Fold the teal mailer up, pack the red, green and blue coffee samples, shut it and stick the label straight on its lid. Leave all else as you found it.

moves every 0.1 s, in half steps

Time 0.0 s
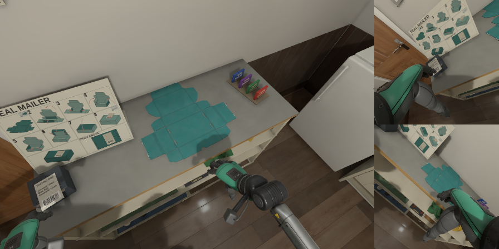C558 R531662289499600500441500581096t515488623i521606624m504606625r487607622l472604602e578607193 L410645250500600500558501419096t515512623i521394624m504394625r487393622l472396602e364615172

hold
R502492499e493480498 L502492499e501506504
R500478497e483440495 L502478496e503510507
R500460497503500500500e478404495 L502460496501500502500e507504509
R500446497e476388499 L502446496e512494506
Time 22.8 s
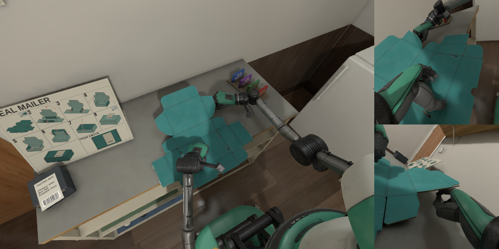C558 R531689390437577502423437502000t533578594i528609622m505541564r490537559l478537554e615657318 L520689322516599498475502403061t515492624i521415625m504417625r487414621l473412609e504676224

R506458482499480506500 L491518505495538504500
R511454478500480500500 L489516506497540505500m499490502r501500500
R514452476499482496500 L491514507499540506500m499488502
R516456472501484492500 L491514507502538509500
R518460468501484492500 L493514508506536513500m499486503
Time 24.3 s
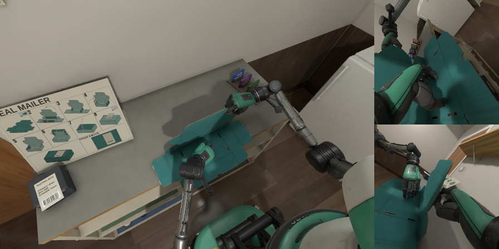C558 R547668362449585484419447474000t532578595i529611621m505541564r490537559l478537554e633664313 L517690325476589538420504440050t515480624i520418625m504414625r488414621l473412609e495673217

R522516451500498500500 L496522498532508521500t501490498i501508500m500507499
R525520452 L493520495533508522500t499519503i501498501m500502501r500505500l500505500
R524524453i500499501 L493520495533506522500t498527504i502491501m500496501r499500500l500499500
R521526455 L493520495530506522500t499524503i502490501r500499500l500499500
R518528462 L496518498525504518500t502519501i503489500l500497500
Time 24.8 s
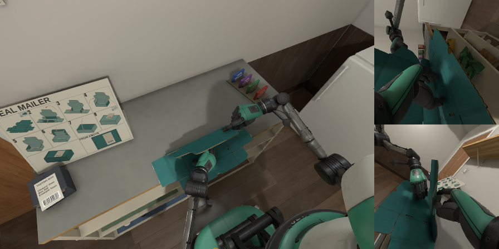C558 R553673350449585484419447474000t533578594i529610621m505541564r490537559l478537554e642670303 L516690325466569564415508447053t512486624i520419625m504416625r487415622l472412609e496672203

R513524474 L497518500518504516500t503513500i503490500r500499500
R499500508 L498516501510502510500t504509499
R484472544 L498514501500500503500t505506499i504493500
R473462572 L498512501489500496500t505503500
R472470587 L498510504479500493500t506501500e499504524
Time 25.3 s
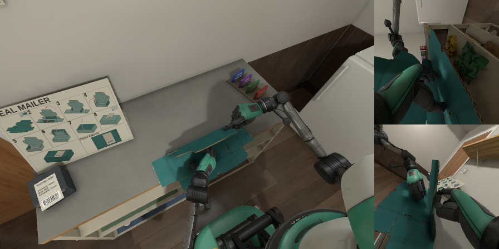C558 R552671354449585484420447474000t533578594i529610622m505541564r490537559l478537554e639668306 L516690325464561570414507449068t513497624i520414625m504415625r487414622l472412609e496671200

R475480594 L498510504473500488500t506500500
R479488596500502500500 L497510505469500487500t506499500i504495500
R487504595500508503500 L497510505465500485500t506498501
R495518593499514508500 L499510506465500485500t507497501i505496501
R508530591499518511500 L499512506466500483500t507497501i505497501
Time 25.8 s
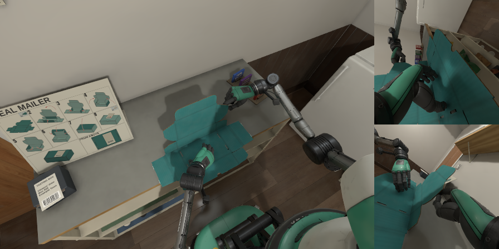C558 R547670377447583484420445478000t533578594i529610622m505541564r490537559l478537554e627656320 L515690326472579554415505448067t513496624i520413625m504415625r487414622l472412609e493671210

R523538587498522514500 L501512504468500485500t507496501
R541544580499522511500 L500514503469500487500t507495501i504497500
R554550567499522506500 L501512502473500488500i504498500
R552542533500524490500 L501502504477500490500t507494500
R540532496500524474500 L499492508477500490500t507494500i504499500
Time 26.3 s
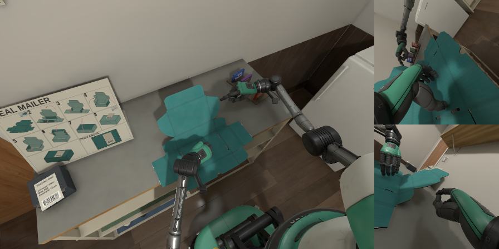C558 R556680394441580493420440493000t533578594i529610622m505541564r490537559l478537554e627652324 L515690327482592535416504447066t516495625i522412626m504415625r487414622l472412609e491670221

R530518471500522464500 L492490519474500490500i503500500
R524510466500522464500 L486492527474500490500t502496500i500502499
R521508465498520463500e558518474 L485498530475500492500t496501500i497503500
R518508465497518464500e550506483 L487506526478500492500t495502500i496502500
R517506466497518464500 L493516516485498494500t495503500
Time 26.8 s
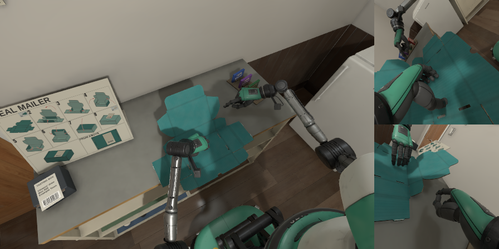C558 R564684387468595501406468510000t533578594i529610622m505541564r490537559l478537554e642660315 L513689332489598515415499447061t518490625i522414626m504415625r487414622l472412609e490666236

R514508466497518464500 L498522507492498496500
R502518468498514468500 L499522498
R488526472497510477500
R467528475 L497520500497500502500
R456520477499502496500
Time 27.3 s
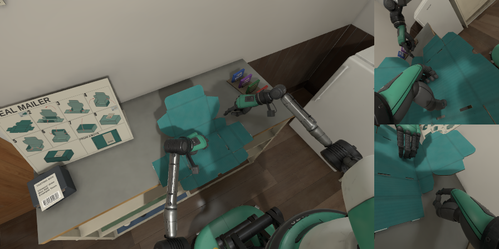C558 R564688379491600502403491521000t533578594i529610622m505541564r490537559l478537554e645660314 L513690333493599512416501446062t515492625i520415625m504415625r487414622l472412609e490666237

R466510483
hold
hold
Li501498500
Lt499499500
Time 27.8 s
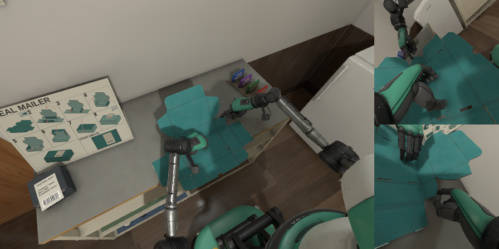C558 R560689376491600502403491521000t533578594i529610622m505541564r490537559l478537554e643661313 L513690333493599512416501446062t516492625i521415625m504415625r487414622l472412609e490666237

hold
hold
R500502503 Li501498501
hold
hold
Li501497501
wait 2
R505502483 L499516498
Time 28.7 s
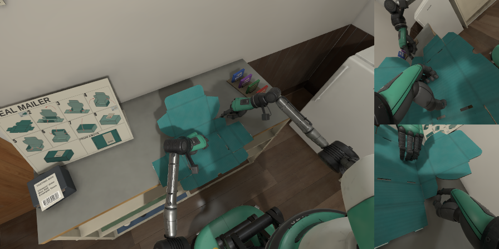C558 R560690376491600502403491521000t533578594i529610622m505541564r490537559l478537554e643661313 L513690333493599513416501446062t515492625i521415626m504415625r487414622l472412609e490666237

R511500466 L499514498
R512496454 Li501496500
R508490455i501500500 L499514498
R501484456
R493478459i501500499 Li500496500
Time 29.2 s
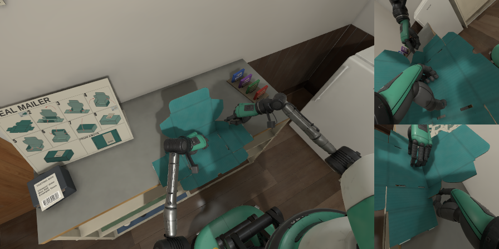C558 R562687365491600503403491521000t533578594i528610622m505541564r490537559l478537554e650663308 L512690333493599512416501446062t515492625i521415626m504415625r487414622l472412609e490666237

R485478458499502498500
R476480460498504497500i501501499
R467484462498506494500i501501500
R461490467498508494500i501500500
R456496474498510494500i501501500
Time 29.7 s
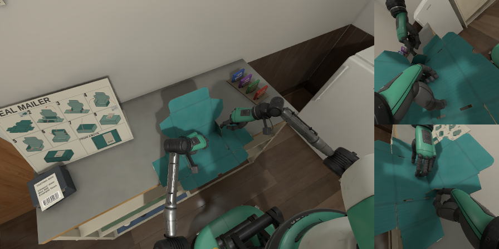C558 R555683356495600502404495527000t533578594i528608622m505541564r490537559l478537554e648664308 L512690333493599512416501446062t515492625i521414626m504415625r487414622l472412609e490666237

R453502479498510494500
R450508489499508496500
R452514495499508496500i501502499 Li500497500
R458518505498508497500i501502499
R465518510498506497500
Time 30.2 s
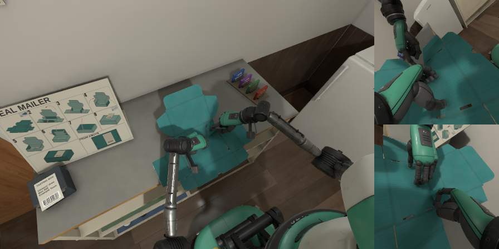C558 R544685354499600500406500534000t533578594i529610621m505541564r490537559l478537554e638666309 L512690333493599512416500446062t515492625i521414625m504415625r487414622l472412609e490666237

R478512510
R495504504 Li501498500
R523490497502496503500
R545480489503494507500 Li501499500
R561482467508494519500
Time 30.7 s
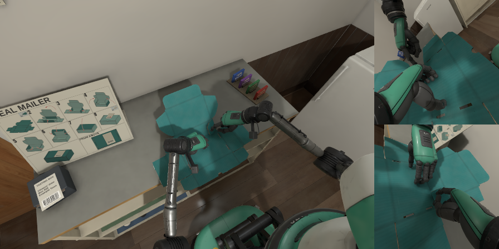C558 R548684353496600502405496532000t533578594i530611621m505541564r490537559l478537554e640666309 L512690333493599512416501446063t515492625i521413625m504415625r487414622l472412609e490666237

R567494446508496529500i499500500 Li501500500
R573510428509492531500i499499501
R576520422508486529500e622492393 Lt501500500i500501500
R571528415507484528500e612478387
R565534412504486525500e601464389
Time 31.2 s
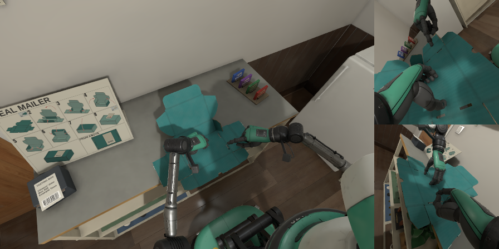C558 R565687335470595507408469523000t533578594i529610622m505541564r490537559l478537554e669665286 L513690333493599512416500446063t515492624i521413625m504415625r487414622l472412609e490666237

R556540407505490522500e585456388 Lt501500500
R546546404503494520500e566454391 Li501502501
R531556414504498517500e546458404
R519566431505502516500e529466431
R506570457507506512500 Li501503501
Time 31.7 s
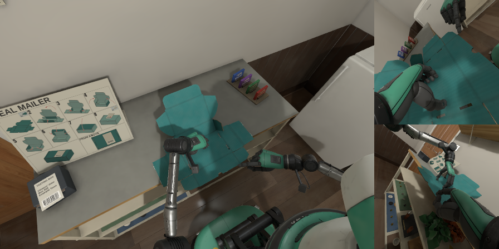C558 R574700314454588511414453519000t533578594i529610622m505541564r490537559l478537554e685655261 L513690333493599512416501446063t515492625i521413625m504415625r487414622l472412609e490666237

R500568477507510509500
R497542493
hold
R498500501500500500500 Li501503500
hold
hold
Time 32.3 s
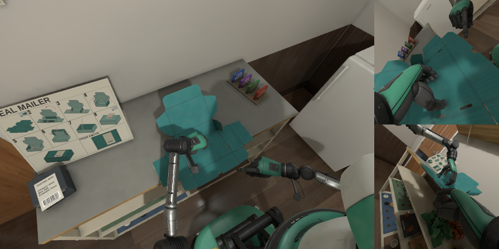C558 R574707313452586516416450521000t533578594i529610622m505541564r490537559l478537554e685655258 L513690333493599512416501446063t515492625i521414625m504415625r487414622l472412609e490666238

hold
hold
R499498498
Li500503500
hold
R498500501
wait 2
R496504514498508501500 L498518497t499500500
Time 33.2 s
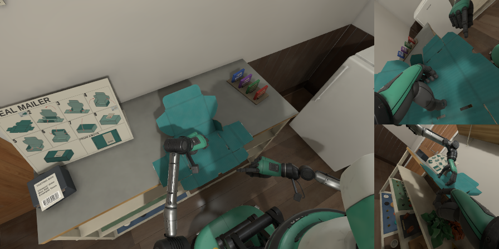C558 R573707312452586516416450521000t533578594i529610622m505541564r490537559l478537554e684655258 L513690333493599512416501446062t515492624i521415625m504415625r487414622l472412609e490666238

R492506525498514501500 L498524497i501503501
R488492527500514500500
R486474521500510500500 Lt500499500
R488462517500504500500
R488456517499498498500i499502499
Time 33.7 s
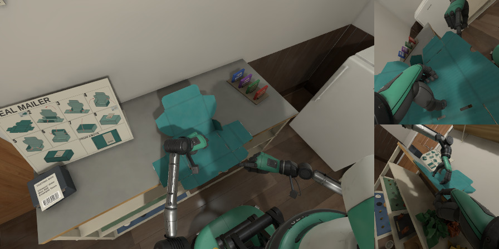C558 R571702317453586519418449528000t533578594i530604624m505541564r490537559l478537554e679660252 L513690333493599513416501446063t515493624i520415625m504415625r487414622l472412609e490666237

R482456519498490497500i499506497
R473456521495484494500i499508497
R465458523493482488500i499511496 Li503501501
R460460524492482483500i498512496
R459462525493484478500i497509497 Lt500498500
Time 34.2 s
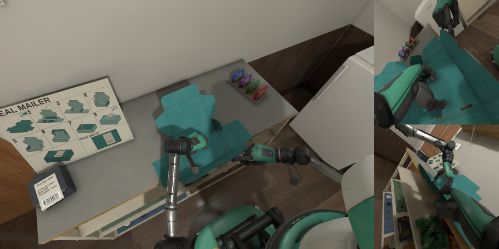C558 R564692321459591509411458517000t533578594i529608622m505541564r490537559l478537554e675665265 L513690333493599513416501446062t515492624i520415626m504415625r487414622l472412609e490666237

R457466527493486475500i497509496
R456470528496490475500 Li504501500
R457474529495492478500r499501500
R458482534495490481500e436514574 Li504501500
R459490538498490484500i499504498
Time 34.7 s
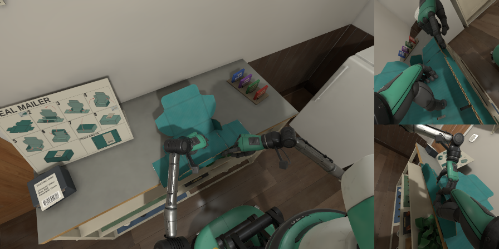C558 R555686327476597502403476508000t533578594i529609621m505541564r490538559l478537554e661671286 L512690333493599513416501445062t515492624i520415625m504415625r487414622l472412609e490666237

R460498537498490488500i498504499
R468504531499492493500 Li504501501
R497504502500502500500
R529502472500512510500i498505498
R552514453502518522500i498504499
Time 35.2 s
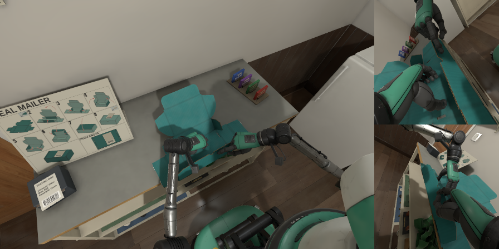C558 R554686327475597502404475509000t533578594i529614619m505541564r490538559l478537554e657671289 L512690333493599513416501445062t516492624i521414626m504415625r487414622l472412609e490666237

R561528454504518527500
R564538464507518531500e587468374
R565540479508518529500i499497501
R566534499505514519500i501496502
R565522517i502495501
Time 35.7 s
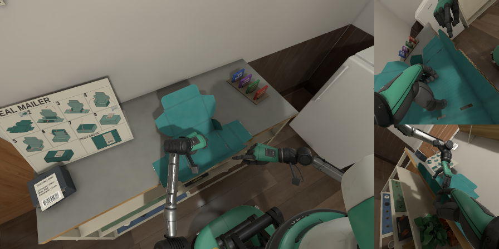C558 R570694322455589512414454520000t533578594i528612621m505541564r490538559l478537554e678662264 L512690333493599513416501445062t515492624i521415626m504415625r487414622l472412609e490666237

R562508532501492492500
R556498537498482478500
R544488539495476471500 Lt499499500i504501500
R533484535493474469500
R522486528493476472500
